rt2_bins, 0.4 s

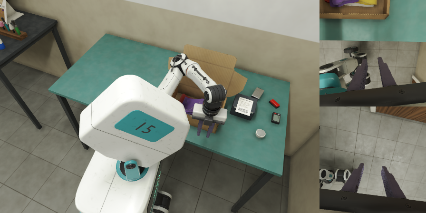R 442 -455 152, 0 0 -100, -11 -99 0, 49. L 283 301 178, 0 0 -100, 100 1 0, 30. Base. Camera 222 -265 1018, -15 61 -77, 97 25 1

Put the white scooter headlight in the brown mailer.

0 128 128 128 128 128 128 157 128 128 128 128 128 128 196 164 128 128
